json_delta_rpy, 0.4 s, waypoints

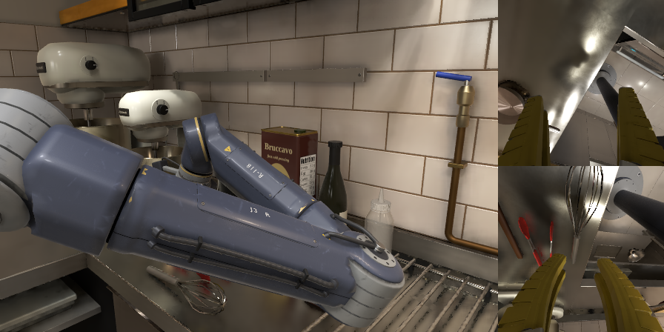R 389 -273 119, 11 35 -93, -84 53 10, 51. L 400 250 283, 0 0 -100, -4 -100 0, 110. Camera -278 -540 453, 96 16 -24, 16 -99 -1

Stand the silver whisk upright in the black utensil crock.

{"right": {"position": {"x": 4.1, "y": -9.0, "z": -68.8}, "rotation": {"roll": -2.7, "pitch": -5.3, "yaw": -2.9}}, "left": {"rotation": {"roll": 0.1, "pitch": 0.0, "yaw": 0.0}}}
